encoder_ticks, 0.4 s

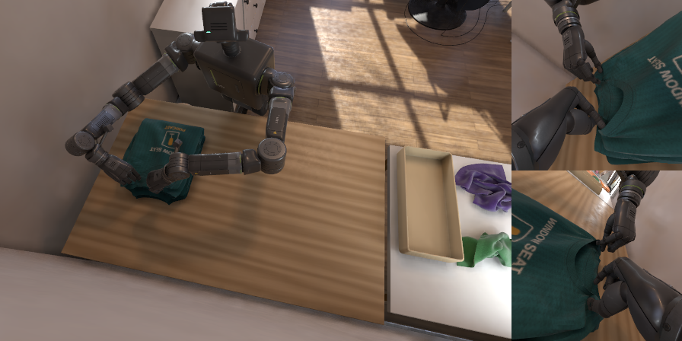R joints 88 21 -48 51 94 -95 -63, 628 -134 105, -1 5 -100, -2 100 5, 17, tips 14 24 124, 16 69 126, 6 44 74, -10 40 66, -22 39 59. L joints 108 25 -93 82 97 -51 0, 597 -5 108, 3 -4 -100, -54 84 -5, 0, tips 8 -55 119, 20 -32 117, 6 -47 66, -10 -43 56, -22 -42 51. Torso joints 179. Base. Camera 730 499 1070, -34 -21 -92, -49 87 -1
3052,2289,1505,2627,3114,970,1330,17,14,24,124,16,69,126,6,44,74,-10,40,66,-22,39,59,3274,2329,986,2978,3153,1470,2046,0,8,-55,119,20,-32,117,6,-47,66,-10,-43,56,-22,-42,51,179,0,0,2048

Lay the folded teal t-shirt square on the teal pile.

3044,2295,1507,2639,3112,975,1337,16,15,25,124,16,69,126,6,44,74,-10,40,66,-21,40,59,3274,2329,986,2978,3153,1470,2046,0,19,-77,107,24,-17,106,6,-45,65,-10,-43,55,-21,-41,52,179,0,0,2048
